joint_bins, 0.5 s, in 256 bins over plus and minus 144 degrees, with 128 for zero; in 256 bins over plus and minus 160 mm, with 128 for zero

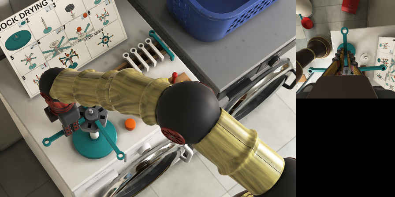R joints -6 29 30 75 0 46 -68, 679 73 225, -1 0 -100, 96 -27 -1, 11. Torso joints 410. Base. Camera 253 343 1496, 22 -35 -91, -78 -62 5

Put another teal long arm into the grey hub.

128 128 128 128 128 128 128 42 128 128 128 128
